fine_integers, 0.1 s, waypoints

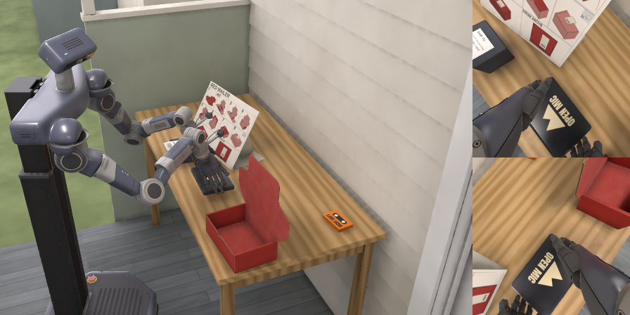R 529 172 904, -1 76 -65, 46 -57 -68, 31, tips 55 104 74, 27 143 97, 4 156 99, -18 149 93, -40 125 81. L 518 204 906, 45 -61 -66, -1 -74 68, 29, tips 56 -104 74, 26 -142 98, 4 -154 101, -18 -147 95, -40 -123 85. Base. Camera 599 -1661 2085, 1 85 -52, 100 -1 0
52903,17199,90374,-22228,-5547,-2383,3062,5535,10398,7436,2715,14300,9732,391,15621,9852,-1776,14871,9251,-4039,12463,8099,51765,20449,90582,23439,2062,5636,2923,5552,-10397,7449,2583,-14245,9760,403,-15395,10123,-1842,-14673,9516,-4043,-12308,8509,0,0,0

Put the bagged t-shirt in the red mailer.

52916,18188,92819,-21932,-5464,-2308,2783,5531,10427,7435,2621,14084,9981,492,15171,10388,-1678,14280,9965,-4084,12015,8616,51750,19384,93021,23113,2008,5688,2692,5637,-10421,7382,2687,-14297,9689,498,-14875,10701,-1646,-13769,10464,-4029,-11748,9110,-9,4,-1
